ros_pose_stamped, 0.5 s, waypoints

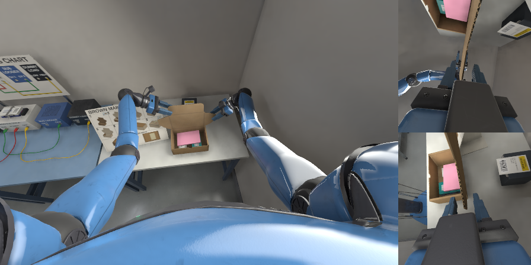R 651 -166 187, 0 71 -71, 100 0 0, 40. L 652 95 279, 0 -83 -56, 100 0 0, 40. Base. Camera 99 -8 901, 52 -6 -85, -12 -99 0
right_pose: {position: {x: 0.6515, y: -0.1665, z: 0.1867}, orientation: {x: -0.654, y: -0.653, z: -0.269, w: 0.272}}
right_gripper: {position: 0.0404}
left_pose: {position: {x: 0.6521, y: 0.0949, z: 0.2785}, orientation: {x: 0.624, y: 0.624, z: -0.331, w: 0.333}}
left_gripper: {position: 0.0397}
base: {forward: 0.0000, left: 0.0000, turn_left: 0.000}

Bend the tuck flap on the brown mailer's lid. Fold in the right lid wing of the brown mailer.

right_pose: {position: {x: 0.6507, y: -0.1494, z: 0.1690}, orientation: {x: -0.656, y: -0.650, z: -0.270, w: 0.271}}
right_gripper: {position: 0.0004}
left_pose: {position: {x: 0.6518, y: 0.0735, z: 0.2786}, orientation: {x: 0.624, y: 0.624, z: -0.330, w: 0.334}}
left_gripper: {position: 0.0000}
base: {forward: -0.0001, left: 0.0000, turn_left: 0.000}
